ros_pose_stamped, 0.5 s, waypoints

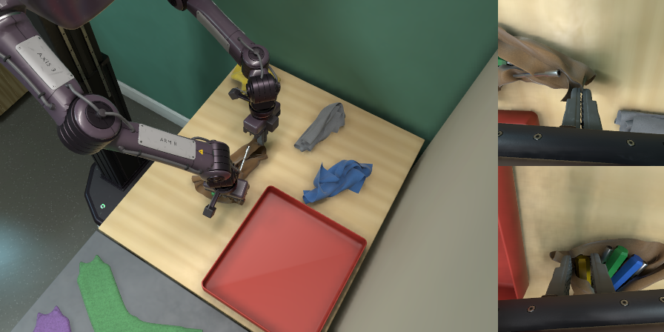R 494 -74 822, 0 21 -98, -97 -22 -5, 24. L 486 103 877, 8 -5 -100, 9 100 -4, 2. Base. Camera 799 -510 1957, -24 42 -88, 85 53 2
right_pose: {position: {x: 0.4937, y: -0.0738, z: 0.8217}, orientation: {x: -0.778, y: 0.620, z: 0.065, w: 0.083}}
right_gripper: {position: 0.0241}
left_pose: {position: {x: 0.4860, y: 0.1027, z: 0.8772}, orientation: {x: 0.044, y: 0.998, z: -0.022, w: 0.043}}
left_gripper: {position: 0.0017}
base: {forward: 0.0000, left: 0.0000, turn_left: 0.000}

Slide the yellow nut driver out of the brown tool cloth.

right_pose: {position: {x: 0.4936, y: -0.0736, z: 0.8217}, orientation: {x: -0.776, y: 0.622, z: 0.065, w: 0.080}}
right_gripper: {position: 0.0001}
left_pose: {position: {x: 0.4862, y: 0.1025, z: 0.8775}, orientation: {x: 0.048, y: 0.998, z: -0.026, w: 0.043}}
left_gripper: {position: 0.0000}
base: {forward: -0.0001, left: -0.0001, turn_left: 0.000}
